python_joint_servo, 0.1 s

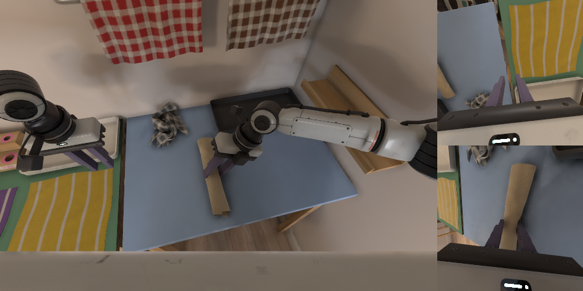R joints 64 28 -90 92 87 -57 -134, 406 19 27, -12 48 -87, 19 -85 -50, 34. L joints 92 70 -107 121 78 -75 65, 392 316 111, 8 2 -100, -22 97 0, 30. Torso joints 376. Base. Head 0 56. Camera 141 0 573, 56 0 -83, 0 -100 0
right.servo_j([1.110, 0.486, -1.565, 1.613, 1.517, -0.986, -2.342])
right.gripper.move(0.034)
left.servo_j([1.614, 1.225, -1.872, 2.108, 1.369, -1.304, 1.139])
left.gripper.move(0.030)
torso.move(0.376)
base.move(0.000, 0.000, 0.000)
head.move(0.000, 0.976)

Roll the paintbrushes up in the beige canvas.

right.servo_j([1.119, 0.483, -1.575, 1.626, 1.495, -0.993, -2.313])
right.gripper.move(0.032)
